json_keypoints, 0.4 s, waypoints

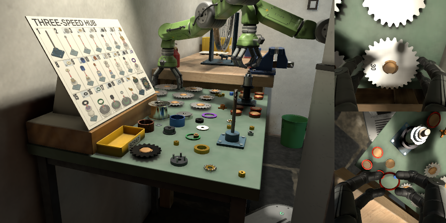R 326 13 930, -1 0 -100, 10 99 0, 22, tips 19 -21 129, 18 18 129, -18 16 129, -18 -18 129. L 638 224 818, 0 0 -100, 78 63 0, 118, tips 19 67 147, 18 -67 147, -18 -66 146, -18 67 146. Base. Camera -541 928 1111, 82 -49 -30, -51 -86 1
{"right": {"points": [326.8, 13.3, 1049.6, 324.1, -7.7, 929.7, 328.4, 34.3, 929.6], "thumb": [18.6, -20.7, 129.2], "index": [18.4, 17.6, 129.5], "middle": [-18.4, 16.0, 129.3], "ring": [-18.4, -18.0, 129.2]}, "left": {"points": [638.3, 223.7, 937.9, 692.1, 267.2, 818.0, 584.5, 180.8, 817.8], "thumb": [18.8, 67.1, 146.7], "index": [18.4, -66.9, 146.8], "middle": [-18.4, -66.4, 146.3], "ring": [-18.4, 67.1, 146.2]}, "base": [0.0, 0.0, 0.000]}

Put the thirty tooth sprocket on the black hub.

{"right": {"points": [326.8, 13.3, 1049.7, 324.8, -0.2, 929.7, 327.5, 26.7, 929.7], "thumb": [18.6, -19.9, 128.6], "index": [18.4, 14.1, 128.0], "middle": [-18.4, 13.5, 127.8], "ring": [-18.4, -14.2, 127.7]}, "left": {"points": [638.3, 223.8, 938.1, 676.2, 254.4, 818.2, 600.5, 193.7, 818.0], "thumb": [18.8, 51.1, 149.8], "index": [18.4, -40.3, 150.1], "middle": [-18.4, -39.3, 149.6], "ring": [-18.4, 39.6, 149.4]}, "base": [0.0, -0.1, 0.000]}
